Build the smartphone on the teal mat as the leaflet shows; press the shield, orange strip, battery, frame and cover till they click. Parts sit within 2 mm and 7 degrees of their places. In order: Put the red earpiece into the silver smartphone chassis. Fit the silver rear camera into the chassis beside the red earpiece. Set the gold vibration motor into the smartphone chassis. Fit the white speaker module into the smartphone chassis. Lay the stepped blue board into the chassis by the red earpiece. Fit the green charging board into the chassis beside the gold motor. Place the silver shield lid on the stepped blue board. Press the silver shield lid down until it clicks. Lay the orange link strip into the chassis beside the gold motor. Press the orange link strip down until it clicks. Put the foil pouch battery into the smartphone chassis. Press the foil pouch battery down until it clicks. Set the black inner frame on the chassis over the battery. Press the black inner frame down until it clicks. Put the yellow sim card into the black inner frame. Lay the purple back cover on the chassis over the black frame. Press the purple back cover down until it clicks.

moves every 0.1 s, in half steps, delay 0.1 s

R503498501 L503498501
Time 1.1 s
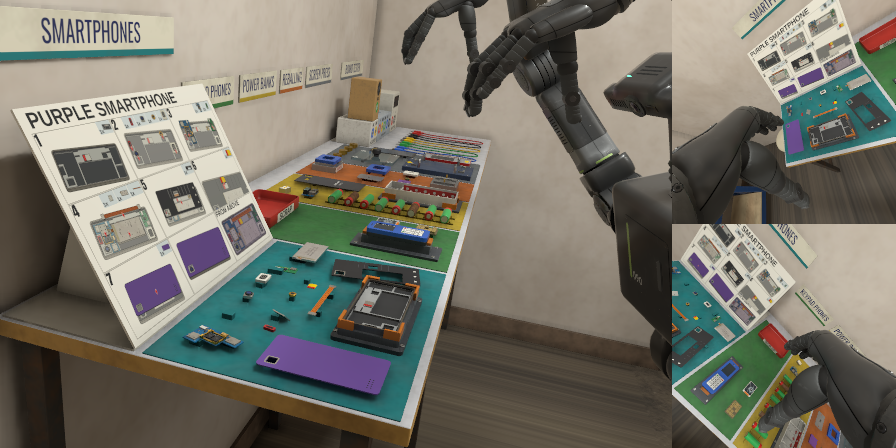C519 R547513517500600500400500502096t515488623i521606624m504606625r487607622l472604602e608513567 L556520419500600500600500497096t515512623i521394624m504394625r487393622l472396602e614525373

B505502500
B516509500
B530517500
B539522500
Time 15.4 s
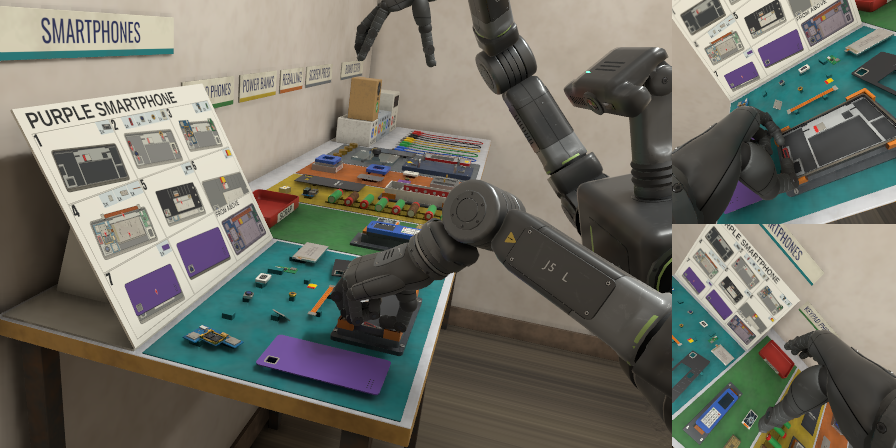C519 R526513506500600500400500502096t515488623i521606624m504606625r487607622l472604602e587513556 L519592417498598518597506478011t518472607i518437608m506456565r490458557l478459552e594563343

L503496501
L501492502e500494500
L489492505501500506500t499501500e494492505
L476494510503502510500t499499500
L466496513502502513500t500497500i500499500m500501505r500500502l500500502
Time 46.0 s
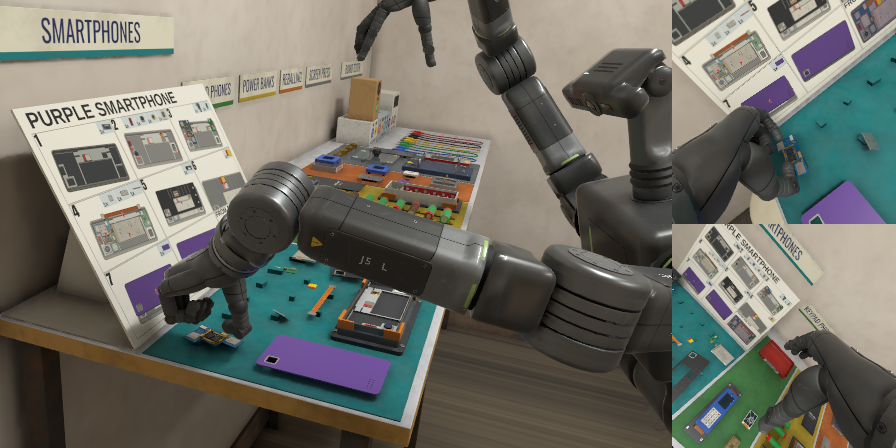C519 R526513506500600500400500502096t515488623i521606624m504606625r487607622l472604602e587513556 L471593406507599514589500454019t517477607i517429608m506456574r490460566l479461559e564558371

L505514511
L504512507
L504508503
L503502501
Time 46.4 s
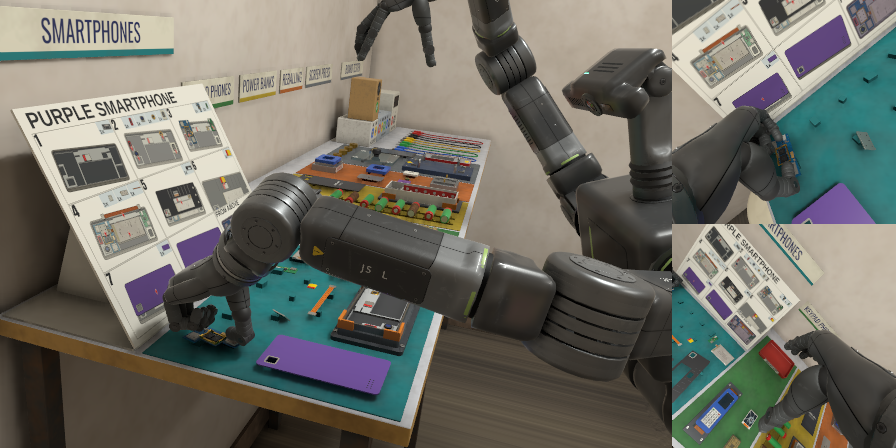C519 R526513506500600500400500502096t515488623i521606624m504606625r487607622l472604602e587513556 L472596408507599514589500454019t517477607i517429608m506456574r490460566l479461559e564559370

hold
hold
Lt500495500i500505500
hold
Li500505500
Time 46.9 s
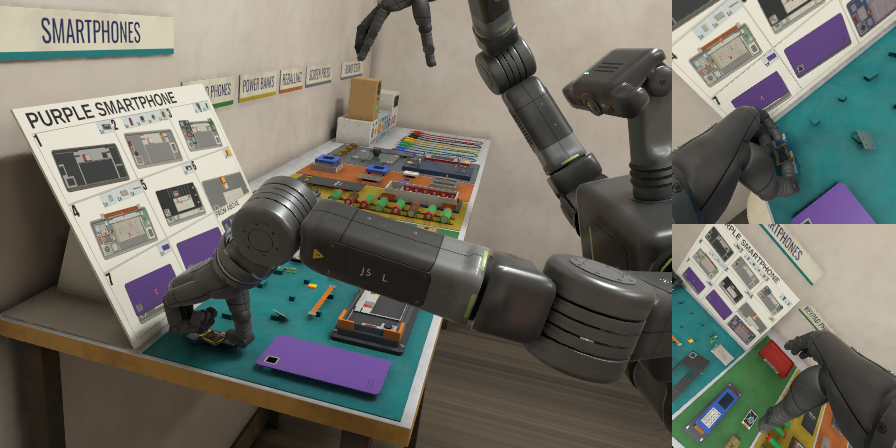C519 R526513506500600500400500502096t515488623i521606624m504606625r487607622l472604602e587513556 L472596408507599514589500454016t517475606i517432608m506456574r490460566l479461559e564559370

Li501505500
Li501505500
Lt501498500i501505500
Lt500500499i500501499
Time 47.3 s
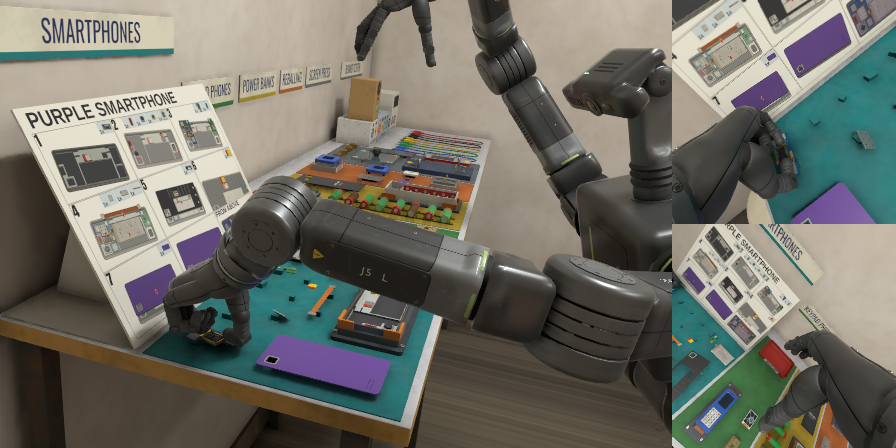C519 R526513506500600500400500502096t515488623i521606624m504606625r487607622l472604602e587513556 L472596408507599514589500454011t517473607i518436608m506456574r490460566l479461559e564559370

Lt500497498i500503498m500500497r500499498l500499498
Lr500500497l501500497
Lt500496499i500505498m500500497r500500497l501500497
Li501506498m500500497r500500497l501500497
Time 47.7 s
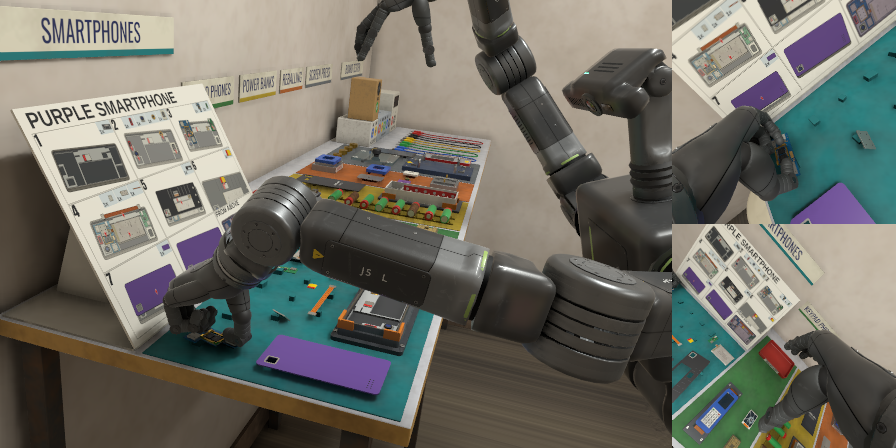C519 R526513506500600500400500502096t515488623i521606624m504606625r487607622l472604602e587513556 L472596408507599514589500454011t517472606i518436608m506456572r490460564l479461557e564559370

hold
Lm500500497r500500497l500500498
L503498501
L505490502m500500497r500499497l500499498
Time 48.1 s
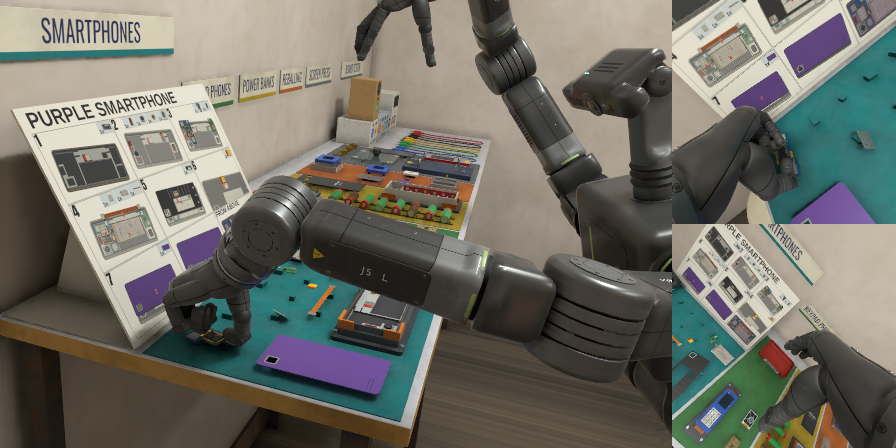C519 R526513506500600500400500502096t515488623i521606624m504606625r487607622l472604602e587513556 L472596408507599514589500454011t517472607i518436608m506456568r490460560l479461554e564559370

L511478504
L527466509500498500500e513480487
L547460514501494502500m500499498r500499499l500499499e530472467
L573464521501490502500e552470447
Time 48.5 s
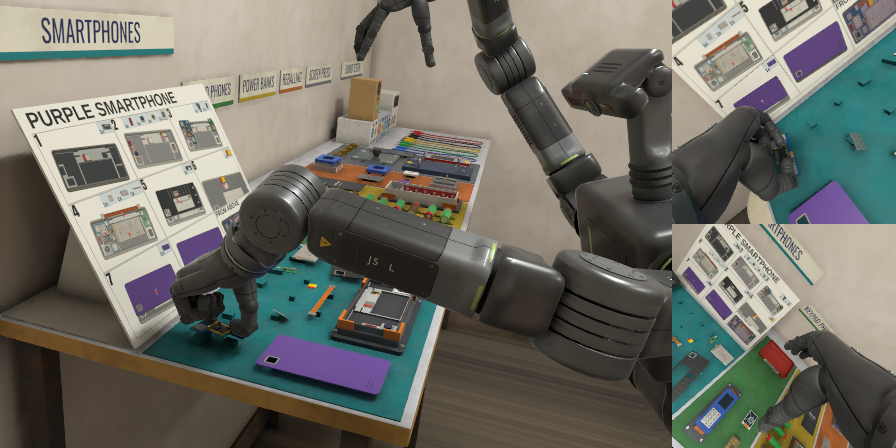C519 R526513506500600500400500502096t515488623i521606624m504606625r487607622l472604602e587513556 L476591409507599514590500456011t517472607i518436608m506456565r490459558l479459553e568555367

L594468526501486502500
L607476531501484502500
L612484535501484502500
L615492536501484502500
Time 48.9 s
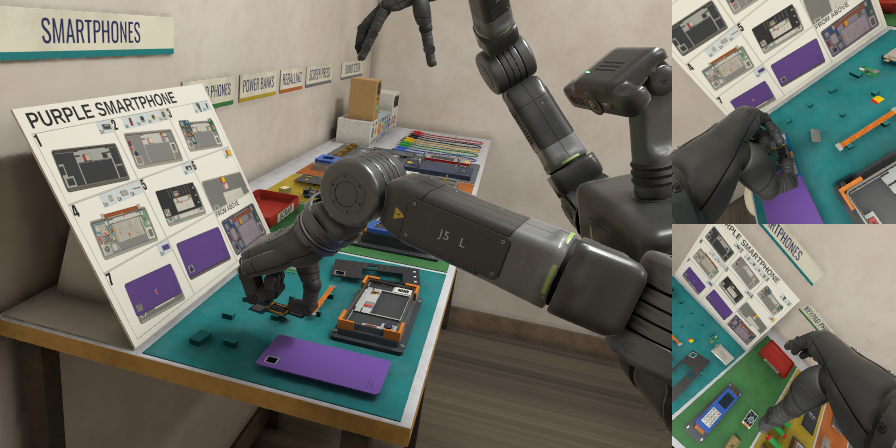C519 R526513506500600500400500502096t515488623i521606624m504606625r487607622l472604602e587513556 L496587415503599515594502465011t517472607i518436608m506455564r490458558l478459552e581551354

L614496534500484500500e554490464
L606502532500486500500e547494469
L590510528500488500500e537498477
L562518520
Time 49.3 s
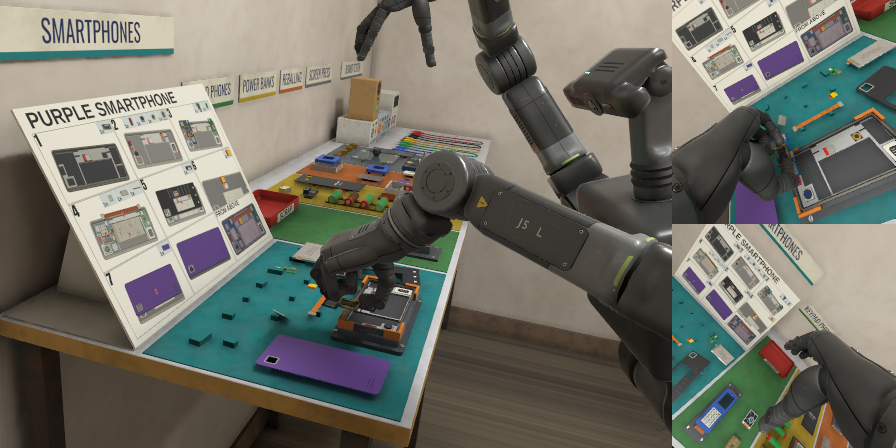C519 R526512506500600500400500502096t515488623i521606624m504606625r487607622l472604602e587513556 L517587421500599515597504475011t517472607i518436608m506455564r490458558l478459552e591551347

L533520512
L512512505502500499500
hold
L503498501
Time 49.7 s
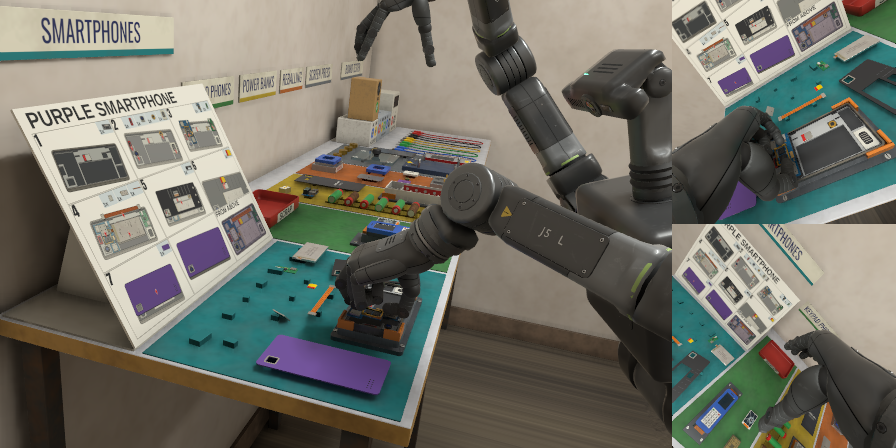C519 R526513506500600500400500502096t515488623i521606624m504606625r487607622l472604602e587513556 L521591422500599516597503476011t517472607i518436608m506455564r490458558l478459552e593552346

hold
hold
L503504501503500496500
L502508499506500495500
L500512500506500495500
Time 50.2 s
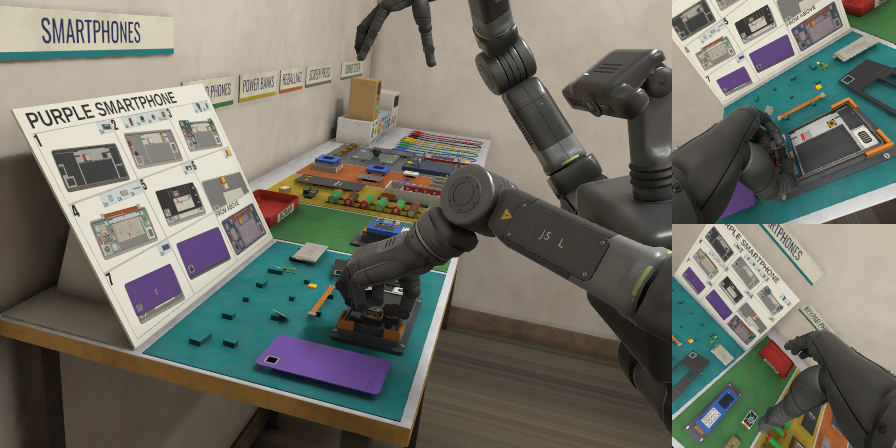C519 R526513506500600500400500502096t515488623i521606624m504606625r487607622l472604602e587513556 L521592422502598518597502476011t517472607i518436608m506455564r490458558l478459552e593553346

L501510502
hold
hold
L503500501
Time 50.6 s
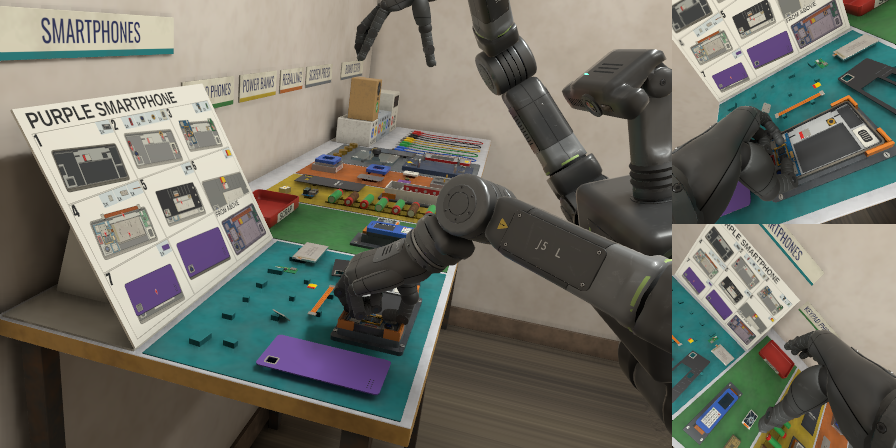C519 R526512506500600500400500502096t515488623i521606624m504606625r487607622l472604602e587513556 L521593422503598519597501476011t517472607i518436608m506455564r490458558l478459552e593553346

hold
hold
Lt500498499i500503499
Lt499500500i500501500
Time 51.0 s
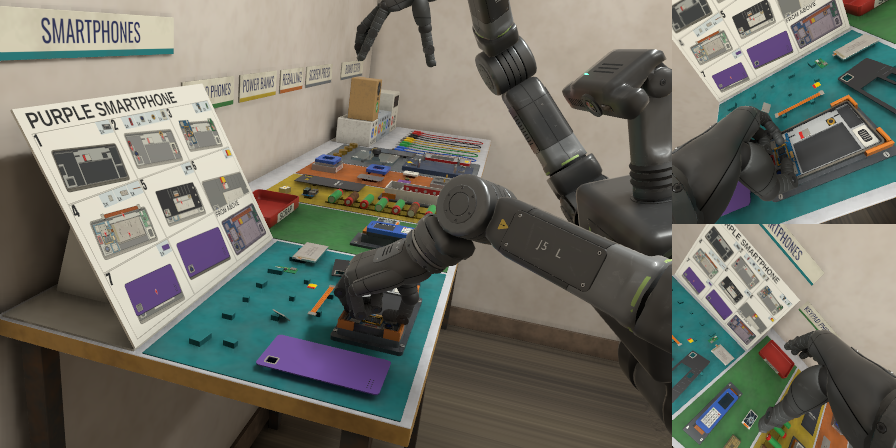C519 R526513506500600500400500502096t515488623i521606624m504606625r487607622l472604602e587513556 L521593422503598519597501476011t517472607i518436608m506455564r490458558l478459552e593553346

Lt500501500i500499500
Lt500502500i500498500
Lt500503500i500497500
Lt499504500i499496500
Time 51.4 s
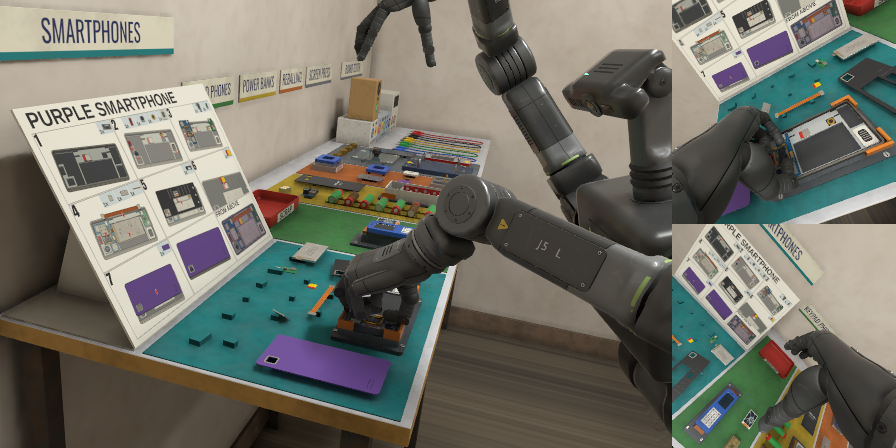C519 R526513506500600500400500502096t515488623i521606624m504606625r487607622l472604602e587513556 L521593422503598519597501476013t517474607i518435608m506455564r490458558l478459552e593553346

Lt499504500i499495500
Lt499503500i499495500
Lt499502500
hold
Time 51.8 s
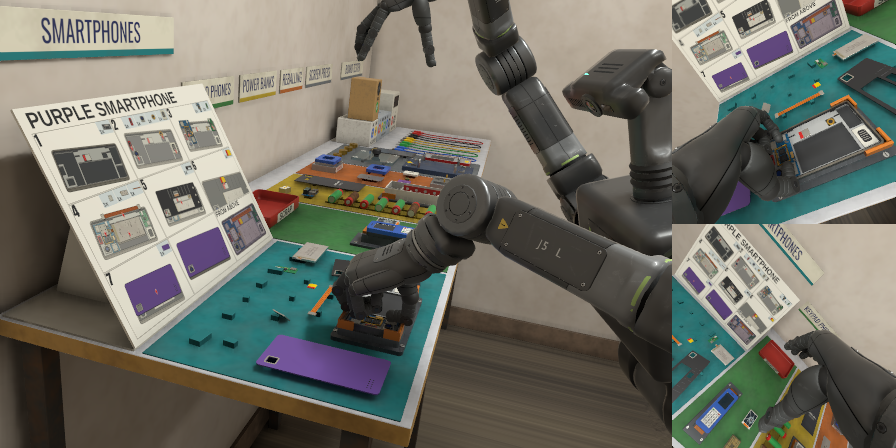C519 R526513506500600500400500502096t515488623i521606624m504606625r487607622l472604602e587513556 L521593422503598519597501476019t517477607i517430608m506455564r490458558l478459552e593553346

Lt500499500m500501510r500502508l500502508
Lt500498499i501502499l501502507
Lt500496499i501505499m500501504r500500503l500501503
L501498502m500500497r500500497l501500497
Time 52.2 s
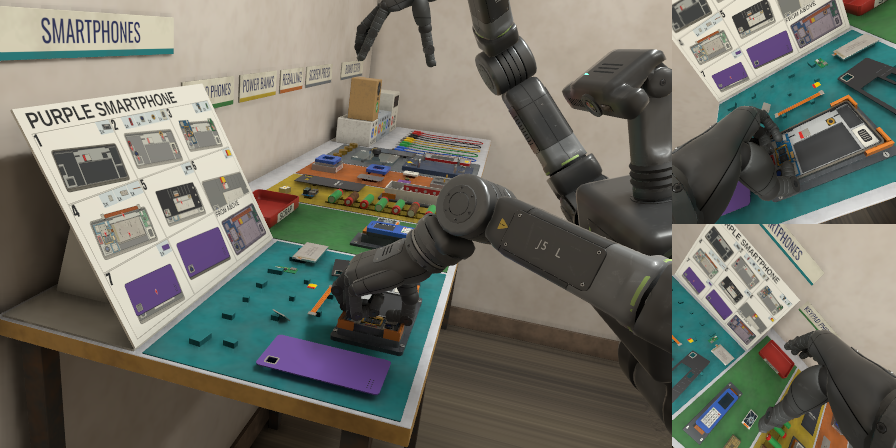C519 R526513506500600500400500502096t515488623i521606624m504606625r487607622l472604602e587513556 L521593422504598519597501476016t518475606i518432607m506456573r490460564l479461558e593553346

L497488508500502500500t500497499m500500497l501500497
L488476517500508500500t500497499i500502499m500500498r500500498
L470470542500524500500t500499500i500499500m500501500r500499500l500500501
L451474567498540501500t499502501i499497501m500500503r500500502l500500503
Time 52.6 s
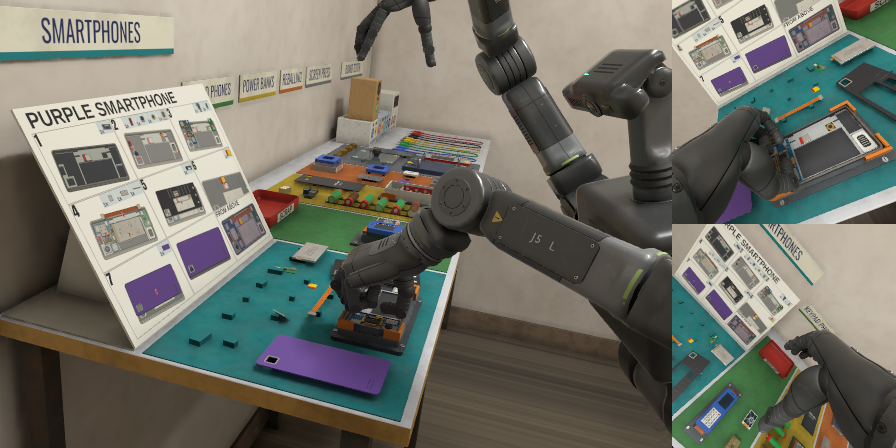C519 R526512506500600500400500502096t515488623i521606624m504606625r487607622l472604602e587513556 L518590425505598519595501470011t518472605i518435606m506457569r491460561l479461556e589552348

L439484587498552501500t499504501i499496501m500500505e416484569
L434492592498558501500i499497501r499500502l500500503
L434496592499560503500r499500502
L434500592497560504500i500499500r500500502
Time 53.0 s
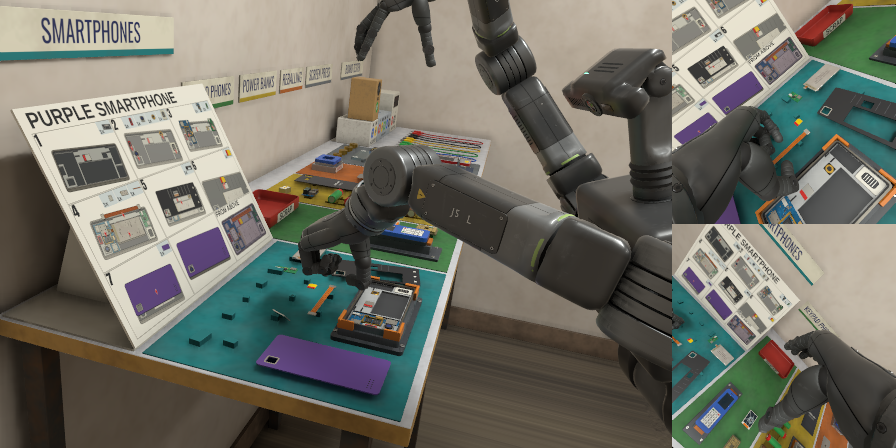C519 R526513506500600500400500502096t515488623i521606624m504606625r487607622l472604602e587513556 L505588443512598514577500436017t517476606i517431608m506457574r490460564l479461559e572550364

L433506590497560504500r500500502
L435510589497558504500
L440516582499552503500
L450520570499544503500e450524637
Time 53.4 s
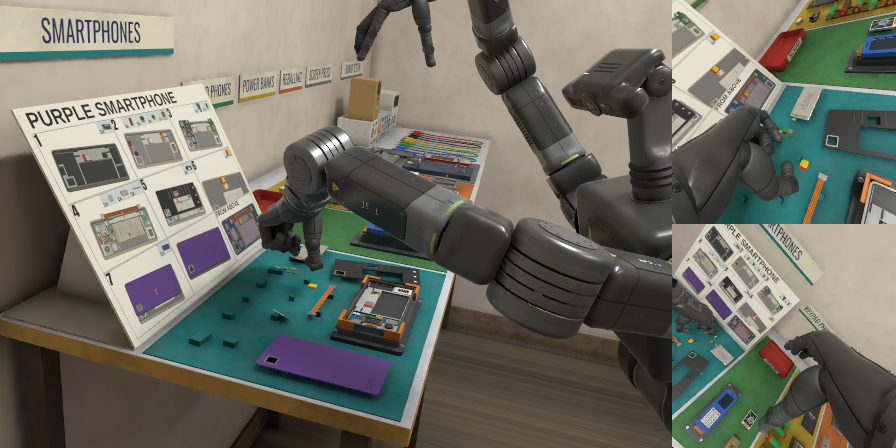C519 R526513506500600500400500502096t515488623i521606624m504606625r487607622l472604602e587513556 L492590460515599507546500411017t517476606i517430608m506457574r490460566l479461560e555556389

L467524546499528503500e472518599
L483522524499514503500e489514555
L494516505
hold
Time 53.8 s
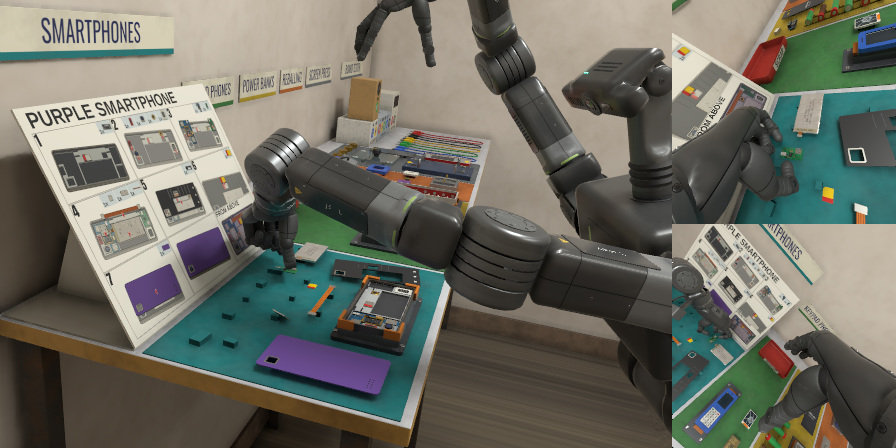C519 R526513507500600500400500502096t515488623i521606624m504606625r487607622l472604602e587513556 L487595467515599505534499406017t517476606i517430608m506457574r490460566l479461560e551559403

hold
hold
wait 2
L507504501
L510508502
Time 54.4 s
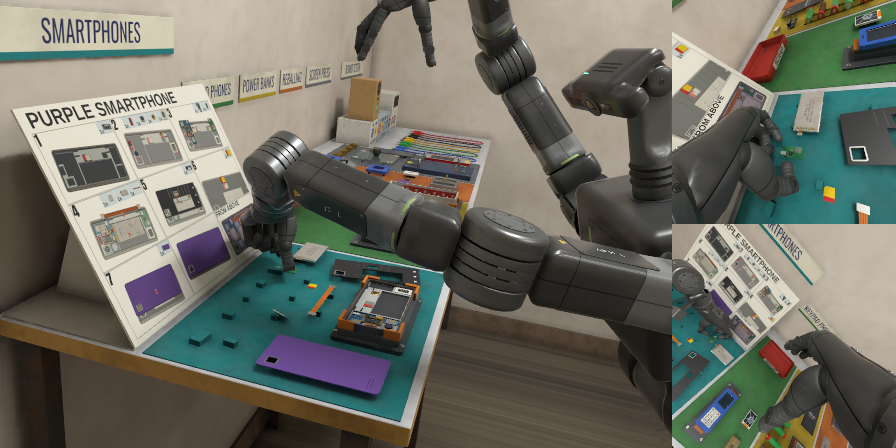C519 R526513506500600500400500502096t515488623i521606624m504606625r487607622l472604602e587513556 L487595467515599505534499406017t517476606i517430608m506457574r490460566l479461560e552559402

L513514503
L510514502
L507514501
L504510500
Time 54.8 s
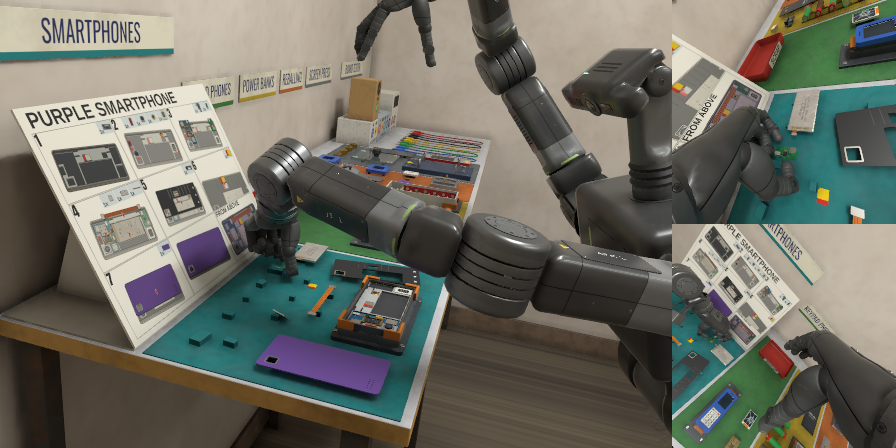C519 R526513506500600500400500502096t515488623i521606624m504606625r487607622l472604602e587513556 L489598467515599505534499406017t517476606i517430608m506457574r490460566l479461560e552561400

hold
hold
Lt501498500i500502500
Lt501496500i500505500
hold
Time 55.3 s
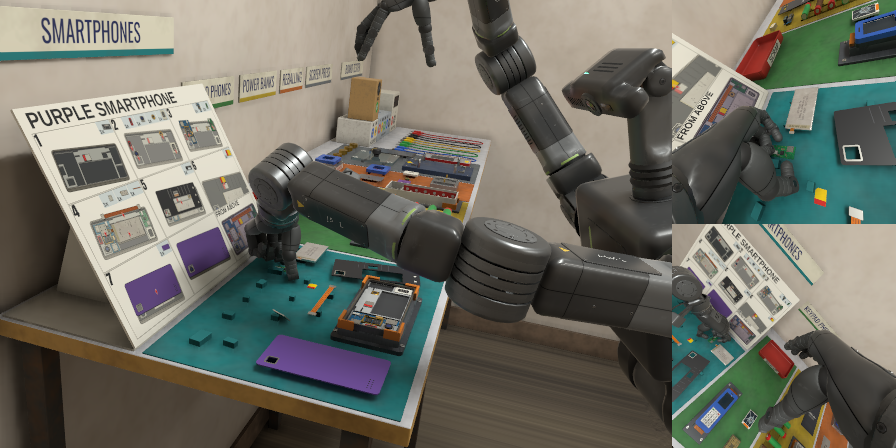C519 R526513506500600500400500502096t515488623i521606624m504606625r487607622l472604602e587513556 L489599467515599505534500406016t517475606i517431607m506457574r490460566l479461560e552561400

L502500499t501496500i501505500
Li500505500
hold
Lt500498500i501504500
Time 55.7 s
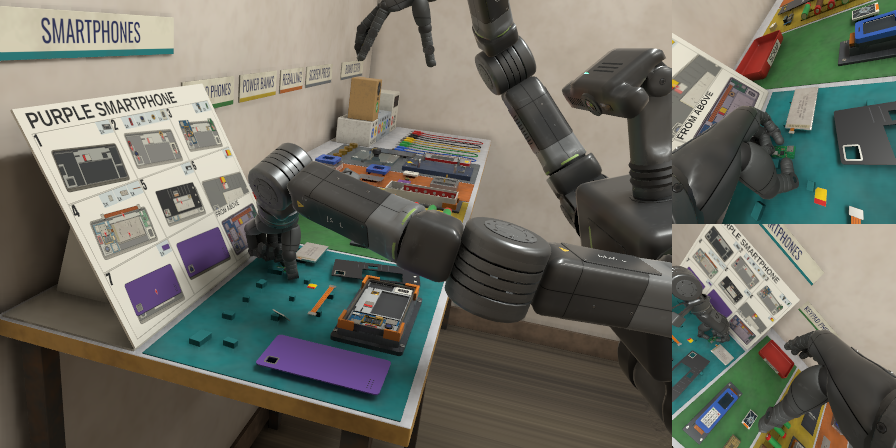C519 R526513506500600500400500502096t515488623i521606624m504606625r487607622l472604602e587513556 L489599467515599505534500406009t518471606i518437607m506457574r490460566l479461560e552561400

Lt500497500i501505500
Lt500501500i500501500
Lt500499499i500502499m500500499r500500499l500500499
Lt500497498i500503498m500500497r500500497l501500497
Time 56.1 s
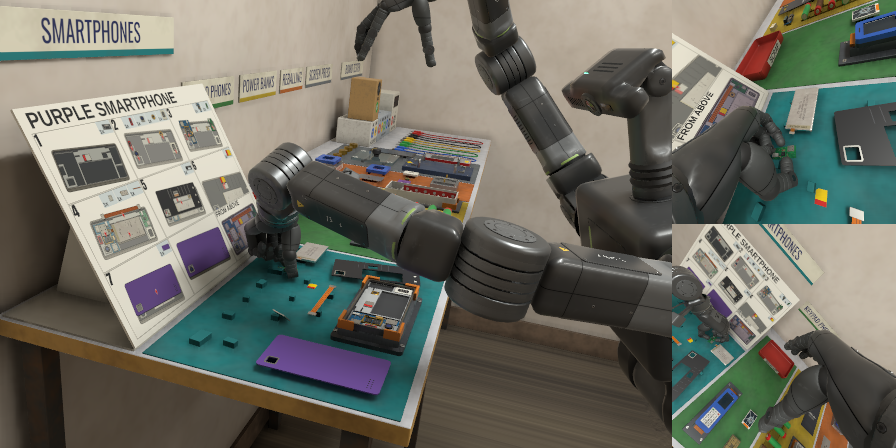C519 R526513507500600500400500502096t515488623i521606624m504606625r487607622l472604602e587513556 L489599467515599505534500406008t518471606i518439608m506457574r490460566l479461560e552561400

Lt500496499
Lm500500497r500500497l501500497
Li500504499m500500497r500500497
Li501504499m500500497l500500498
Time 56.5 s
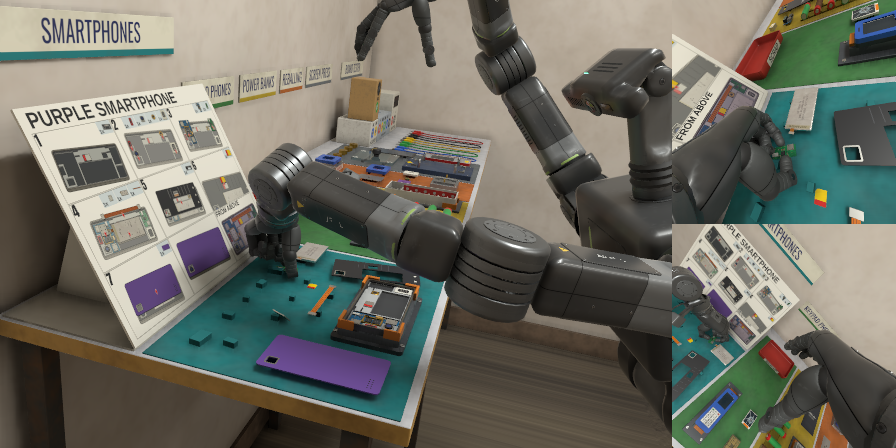C519 R526513507500600500400500502096t515488623i521606624m504606625r487607622l472604602e587513556 L489599467515599505534500406006t518469606i518439607m507457571r490460562l479461556e552561400

Lm500500497r500500497l500500498
L502494499m500500497l500499498
L504486498
L509472495503502501500m500499498r500499499l500499499
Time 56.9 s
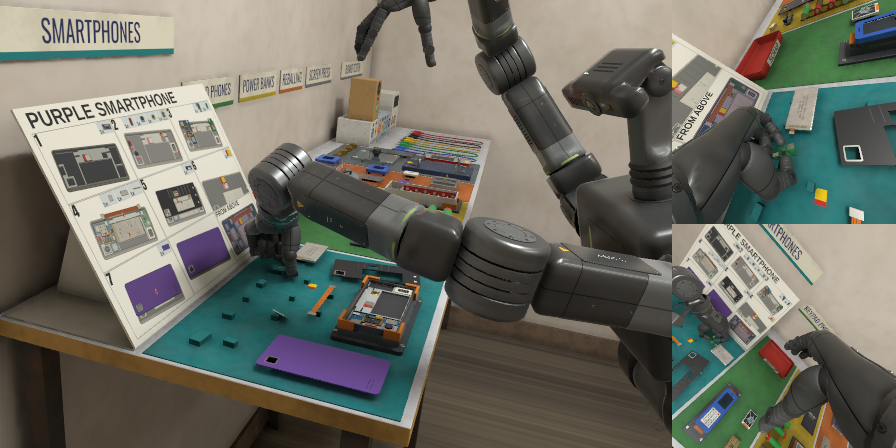C519 R526513507500600500400500502096t515488623i521606624m504606625r487607622l472604602e587513556 L489599467515599505534499406005t518468606i518439608m507457567r490460559l479460554e552561400

L519460488t500500499i500503499r500498499l500499499
L538454478505508502500m500499500r500498500l500499500
L560456468510514502500t501499500i500503500m500500502l500500501e520490434
L578464459514520502500r500500502e528500414
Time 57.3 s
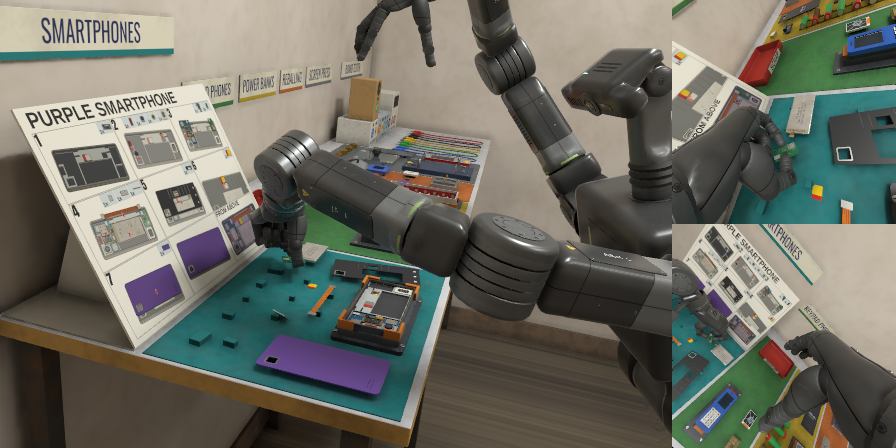C519 R526512507500600500400500502096t515488623i521606624m504606625r487607622l472604602e587513556 L494592465515599507530502405005t518468606i518440607m507456566r490458558l478459553e554558391

L586472452517524503500e533512410
L591482450519528502500e537526410
L595490448518528500500t500498498i501503498e540530415
L590500452517526498500t500496498i501504498r500500499e539532426
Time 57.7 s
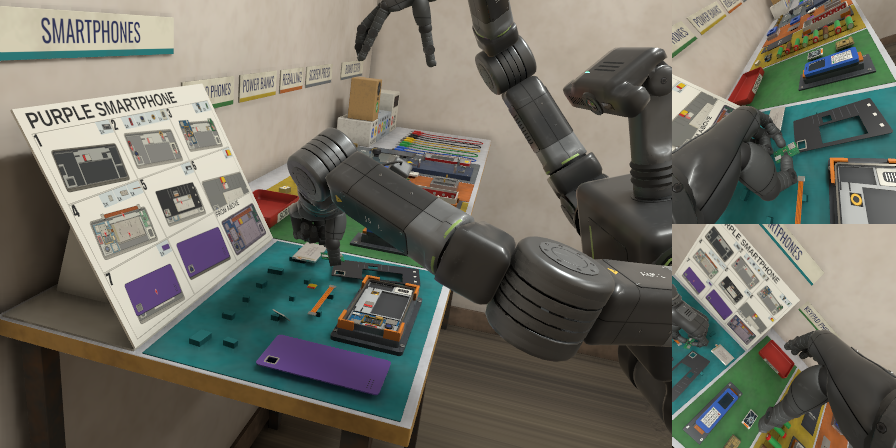C519 R526513506500600500400500502096t515488623i521606624m504606625r487607622l472604602e587513556 L511587456514598516514514402005t518468607i518441608m507456567r490459560l478459554e562562373

L579506460514522497500i501505498m500500499
L559516470510516497500m500500498r499499498l500500499
L534520483
L515518495502504499500
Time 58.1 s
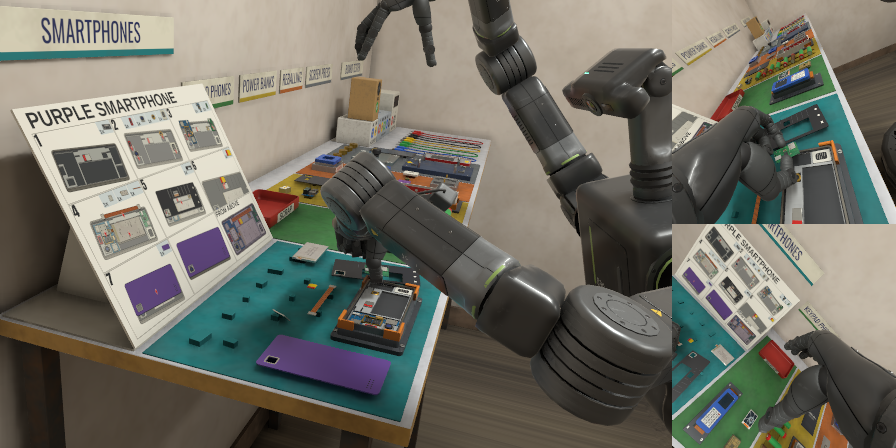C519 R526512506500600500400500502096t515488623i521606624m504606625r487607622l472604602e587513556 L524589448517596522501522402004t518468607i519441608m507456566r490458559l478459553e568567363

L506508499t500497498i500503499
Lm500500501r500500501
Lm500500502r500501501l501500501
Lr500501502
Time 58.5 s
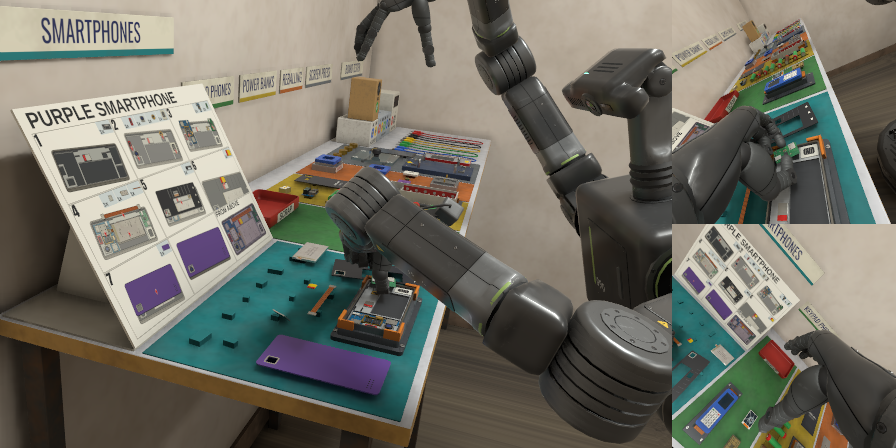C519 R526513506500600500400500502096t515488623i521606624m504606625r487607622l472604602e587513556 L526591448518596522500523403004t518468607i518441608m507456566r490458559l478459553e569568363

hold
L501500502496510500500
L499500503493520499500
L498500505490526498500
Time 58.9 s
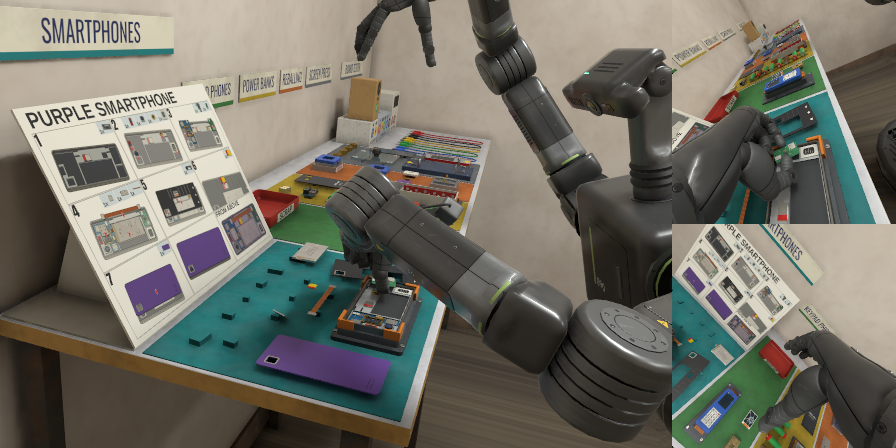C519 R526512506500600500400500502096t515488623i521606624m504606625r487607622l472604602e587513556 L526591448519596520496521402004t518468607i518441608m507456567r490459560l479459554e567568365

L500500504490526498500
L500500504489526501500
L502500504489526501500
L502504504493518499500e483490529
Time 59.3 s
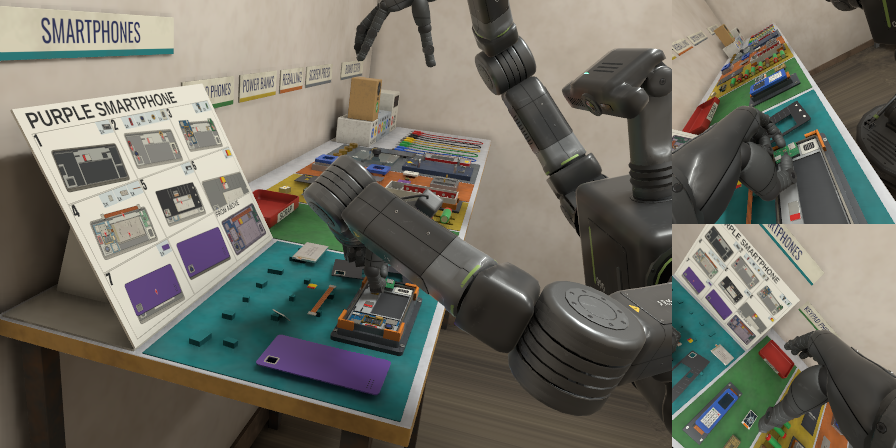C519 R526513506500600500400500502096t515488623i521606624m504606625r487607622l472604602e587513556 L525592448522597510479514403004t518468607i518441608m507456567r490459560l479459554e562566373

L501508502
L502506499498502501500
L502500499
hold
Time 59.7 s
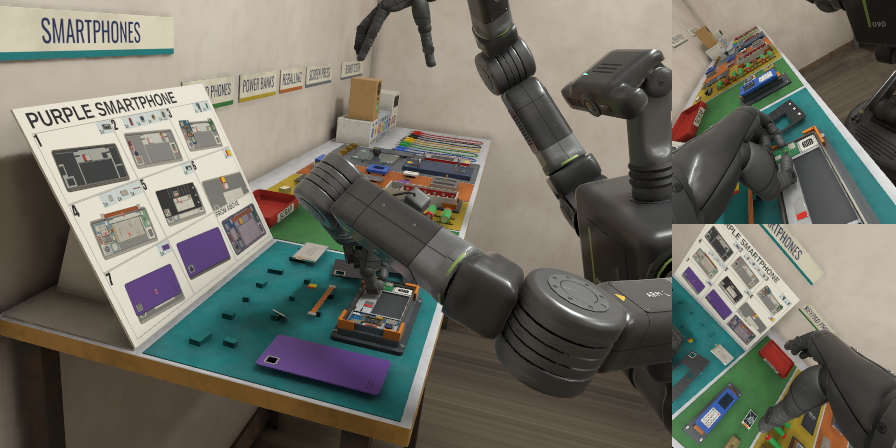C519 R526513506500600500400500502096t515488623i521606624m504606625r487607622l472604602e587513556 L525593448523597506473512405004t518468607i518441608m507456567r490459560l479459554e561565374

hold
hold
Lt500499499i500502499
Lt500499500i500501500
Lt500501500i500499500
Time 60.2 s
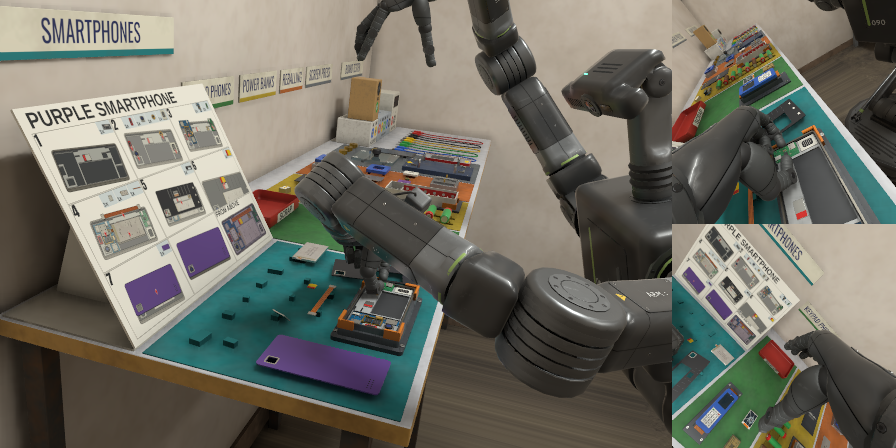C519 R526513506500600500400500502096t515488623i521606624m504606625r487607622l472604602e587513556 L525593448523597506473512404004t518468607i518441608m507456567r490459560l479459554e561565374

Lt500502500i500498500
Lt500503500i500497500
Lt500503500i499496500
Lt500503500i499496500
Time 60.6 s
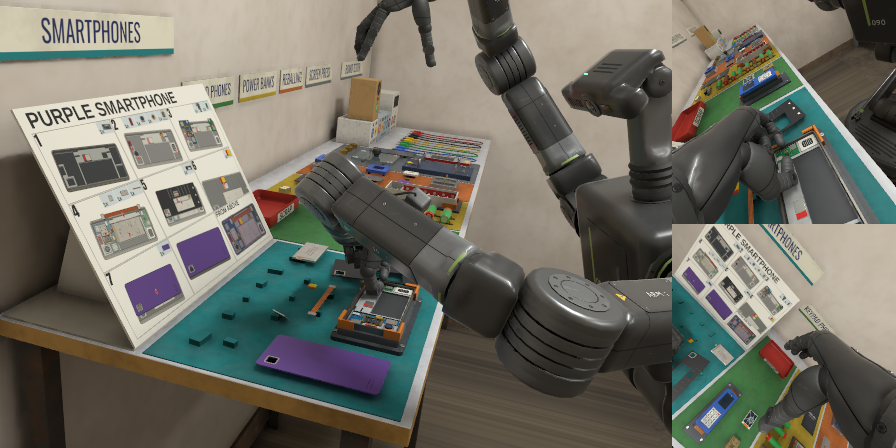C519 R526513506500600500400500502096t515488623i521606624m504606625r487607622l472604602e587513556 L525593448523597506473512404009t518471607i518438608m507456567r490459560l479459554e561565374

hold
Lt500503500
hold
hold
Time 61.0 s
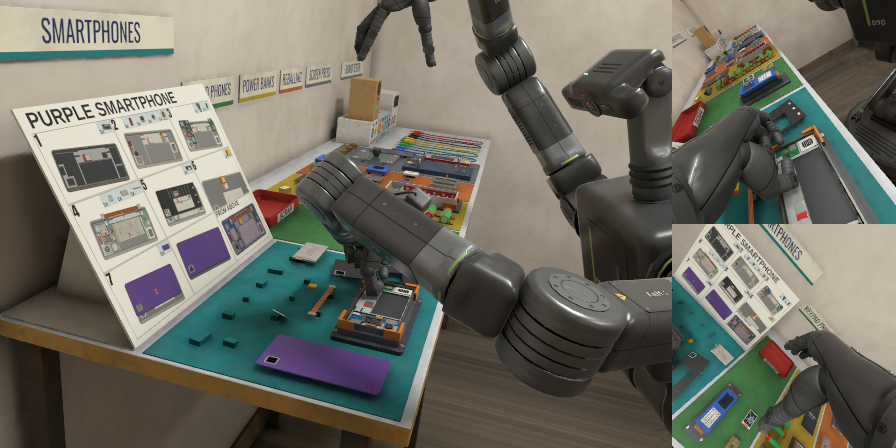C519 R526513506500600500400500502096t515488623i521606624m504606625r487607622l472604602e587513556 L525593448523597506473512404011t518472606i518436608m507456567r490459560l479459554e561565374

hold
Lt500502501
L498492496501498502500
L495478494502494504500t500503502
L483470484501482511500t498508501i499494500m500501503r500500502l500500502
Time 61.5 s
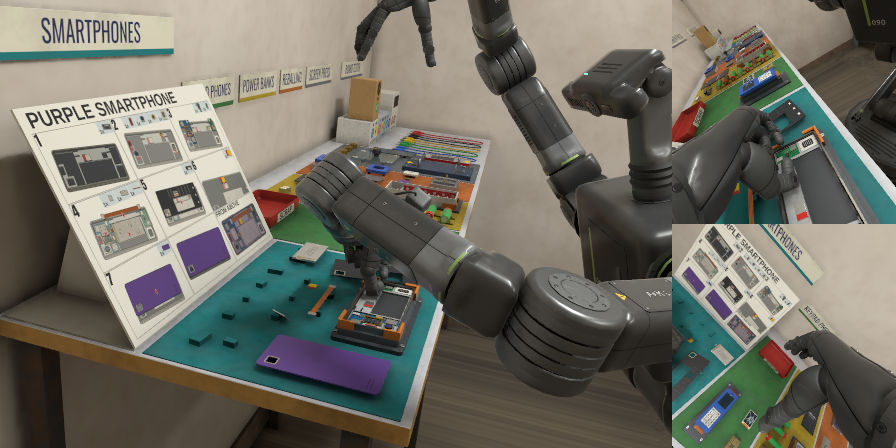C519 R526513506500600500400500502096t515488623i521606624m504606625r487607622l472604602e587513556 L525592448522597506473512404011t518472606i517435608m507456567r490459560l479459554e561565374

L466470472502466521500t498509501i500495500m500501505r500502503l500500503
L455476464503452532500t499503499m500500505r500502503
L451482460499444538500t500497499m500500504r500501503l500500502
L451490460496442540500e550482443
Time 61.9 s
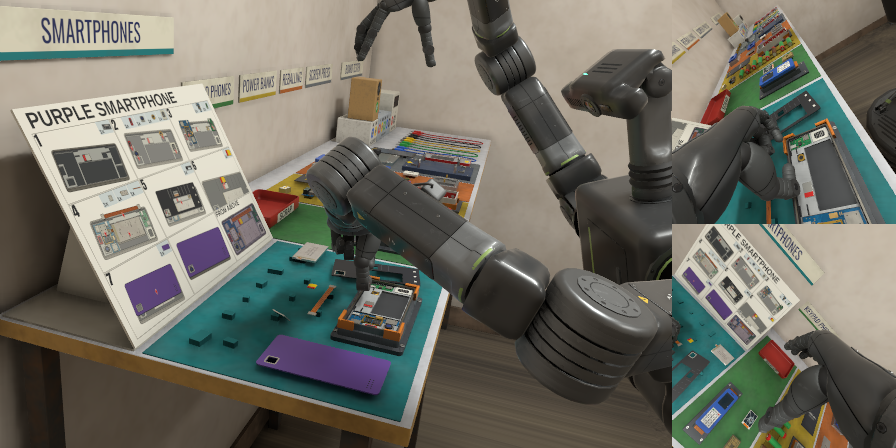C519 R526513506500600500400500502096t515488623i521606624m504606625r487607622l472604602e587513556 L517587443504599510497510401020t517479607i517431608m507457572r490461563l478460557e568562364

L451494464493442539500e546476454
L450496467488442538500r500499501l501501501
L450500467482442536500
L448506468480442535500
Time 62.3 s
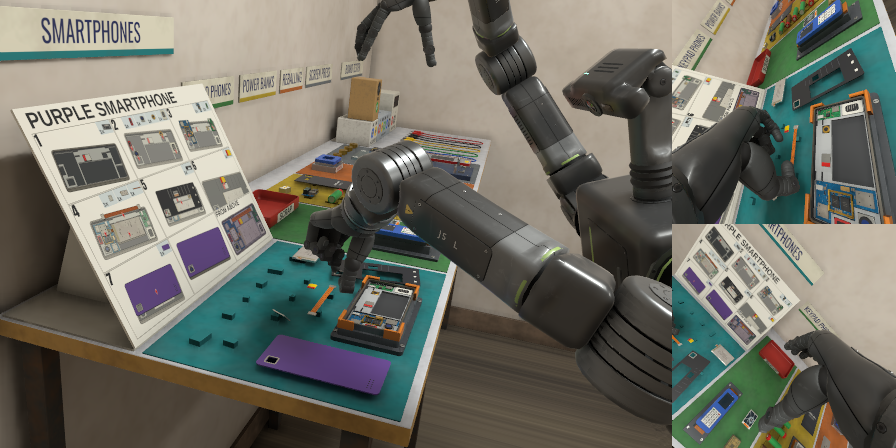C519 R526512506500600500400500502096t515488623i521606624m504606625r487607622l472604602e587513556 L505587435476597499534508406017t517475606i517430608m507457574r490460565l478460558e576557357

L446508469477440534500l500501501
L445512472475444531500
L448514472475448526500
L458520479479460520500
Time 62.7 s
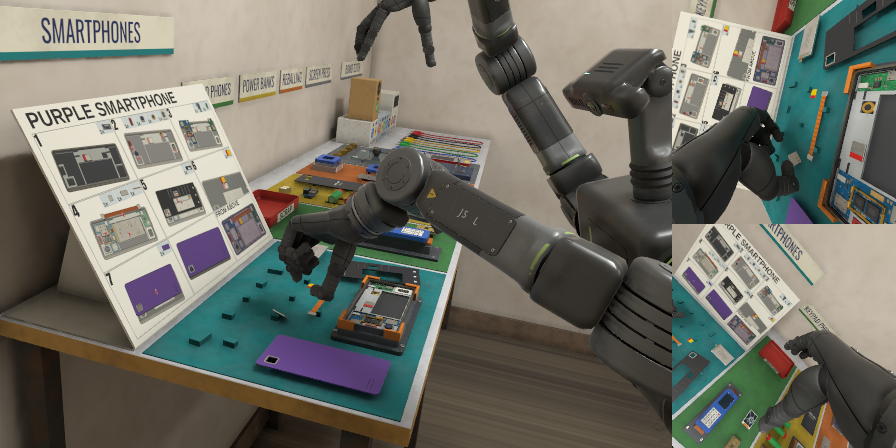C519 R526513506500600500400500502096t515488623i521606624m504606625r487607622l472604602e587513556 L494589427461588472566505425017t517475606i517430608m507457574r490460566l478461560e574553361

L473522487486476512500
L487522493494488505500
hold
hold
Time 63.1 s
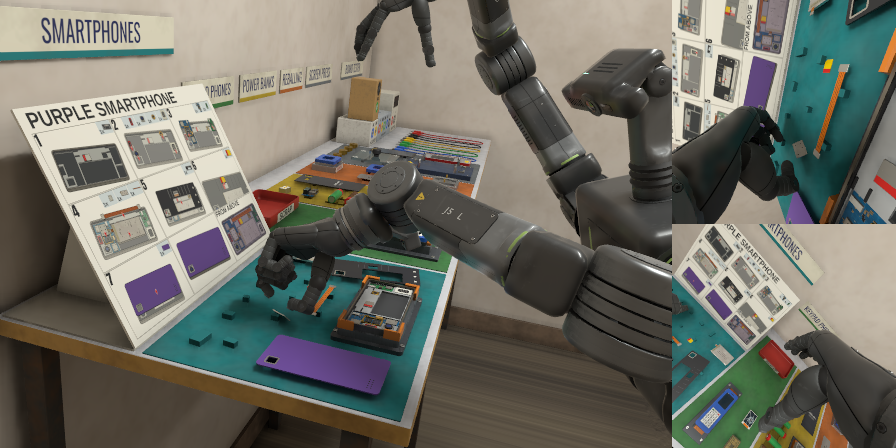C519 R526513506500600500400500502096t515488623i521606624m504606625r487607622l472604602e587513556 L488593424460582459577505436017t517475606i517430608m507457574r490460566l478461560e571554363

hold
hold
L504504504499500498500
L507510505
L508514507
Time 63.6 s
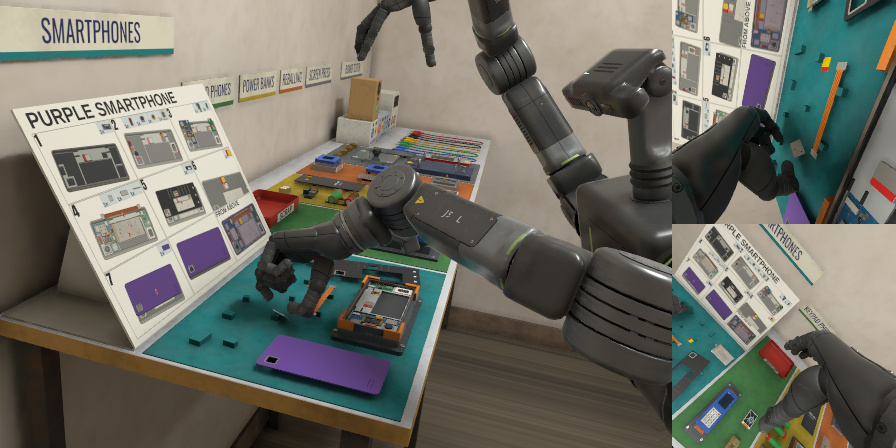C519 R526513506500600500400500502096t515488623i521606624m504606625r487607622l472604602e587513556 L489594424461582459577504436017t517475606i517430608m507457574r490460566l478461560e571554364

L508514507499498498500e497498504
L504512504
L502508504
hold
